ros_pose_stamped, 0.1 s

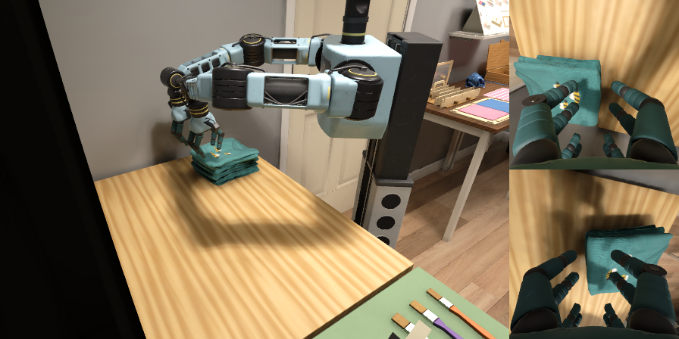R 562 -114 151, -16 -10 -98, -69 -70 18, 46, tips 19 -31 131, 19 31 131, -19 31 131, -19 -31 131. L 482 -29 151, -9 -15 -98, 70 69 -17, 45, tips 18 31 131, 19 -31 131, -19 -31 131, -19 31 131. Base. Camera 244 971 651, 7 -86 -50, -100 -8 0
right_pose: {position: {x: 0.5624, y: -0.1141, z: 0.1514}, orientation: {x: 0.920, y: -0.380, z: -0.054, w: 0.074}}
right_gripper: {position: 0.0455}
right_thumb: {thumb_x: 0.0186, thumb_y: -0.0310, thumb_z: 0.1309}
right_index: {index_x: 0.0186, index_y: 0.0308, index_z: 0.1309}
right_middle: {middle_x: -0.0186, middle_y: 0.0309, middle_z: 0.1308}
right_ring: {ring_x: -0.0186, ring_y: -0.0311, ring_z: 0.1310}
left_pose: {position: {x: 0.4820, y: -0.0287, z: 0.1515}, orientation: {x: -0.382, y: -0.920, z: 0.089, w: 0.014}}
left_gripper: {position: 0.0452}
left_thumb: {thumb_x: 0.0182, thumb_y: 0.0308, thumb_z: 0.1311}
left_index: {index_x: 0.0186, index_y: -0.0306, index_z: 0.1310}
left_middle: {middle_x: -0.0186, middle_y: -0.0308, middle_z: 0.1308}
left_ring: {ring_x: -0.0186, ring_y: 0.0310, ring_z: 0.1310}
base: {forward: 0.0000, left: 0.0000, turn_left: 0.000}

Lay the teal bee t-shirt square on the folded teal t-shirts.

right_pose: {position: {x: 0.5628, y: -0.1136, z: 0.1647}, orientation: {x: 0.922, y: -0.380, z: -0.047, w: 0.058}}
right_gripper: {position: 0.0452}
right_thumb: {thumb_x: 0.0187, thumb_y: -0.0314, thumb_z: 0.1309}
right_index: {index_x: 0.0186, index_y: 0.0305, index_z: 0.1309}
right_middle: {middle_x: -0.0186, middle_y: 0.0307, middle_z: 0.1308}
right_ring: {ring_x: -0.0186, ring_y: -0.0316, ring_z: 0.1309}
left_pose: {position: {x: 0.4820, y: -0.0285, z: 0.1638}, orientation: {x: -0.383, y: -0.921, z: 0.073, w: 0.007}}
left_gripper: {position: 0.0449}
left_thumb: {thumb_x: 0.0182, thumb_y: 0.0312, thumb_z: 0.1310}
left_index: {index_x: 0.0186, index_y: -0.0303, index_z: 0.1310}
left_middle: {middle_x: -0.0186, middle_y: -0.0305, middle_z: 0.1308}
left_ring: {ring_x: -0.0186, ring_y: 0.0306, ring_z: 0.1309}
base: {forward: 0.0000, left: 0.0001, turn_left: 0.000}
